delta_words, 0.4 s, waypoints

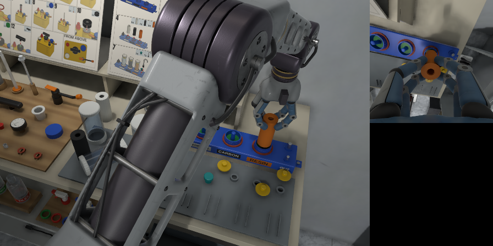R 238 605 600, 1 100 0, 100 -1 -5, 12, tips 19 -15 146, 18 13 145, -18 15 145, -18 -16 146. Camera 748, 1 72 70, 100 -2 0

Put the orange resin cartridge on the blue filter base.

R down 12 tipleft 1 close 12t499515493i500477489m500478490r500522489
